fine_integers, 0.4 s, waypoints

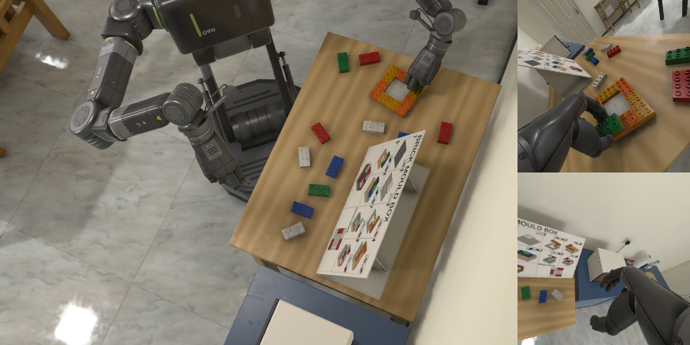R 508 -82 448, 0 0 -100, 97 26 0, 54, tips 15 12 124, 23 81 125, 6 81 125, -10 40 66, -22 39 59. L 249 508 48, 0 -2 -100, -57 82 -1, 25, tips 15 -27 124, 23 -67 125, 7 -67 125, -10 -43 56, -22 -41 51. Base. Camera 1061 42 1801, -36 -4 -93, 27 95 -15
50804,-8217,44806,19120,24883,-18,5437,1485,1197,12429,2348,8133,12509,582,8133,12530,-983,4019,6601,-2163,3935,5937,24880,50764,4764,9364,-29920,275,2521,1502,-2701,12396,2301,-6727,12517,725,-6716,12502,-1047,-4295,5562,-2198,-4148,5085,0,0,0

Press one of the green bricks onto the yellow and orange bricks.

50796,-8200,44806,19126,24893,-42,5412,1529,1180,12419,2354,8150,12510,606,8101,12503,-987,4021,6583,-2168,3952,5931,24674,50670,3139,9355,-29856,266,1029,1921,-6115,10980,2092,-4913,11940,527,-4903,11720,-1071,-4329,5542,-2154,-4144,5081,-10,-1,-4
